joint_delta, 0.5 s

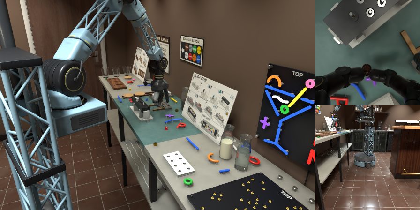R joints -19 45 -8 105 12 31 -26, 698 146 993, 0 0 -100, 88 48 0, 7, tips 0 -17 158, 30 97 175, 0 13 160, -30 99 175. Torso joints 683. Base. Camera -242 -886 1554, 62 69 -37, 74 -67 0

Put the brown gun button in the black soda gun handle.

R398490506457478548569493t500504498i500498501m500495498r500496501 B500500500
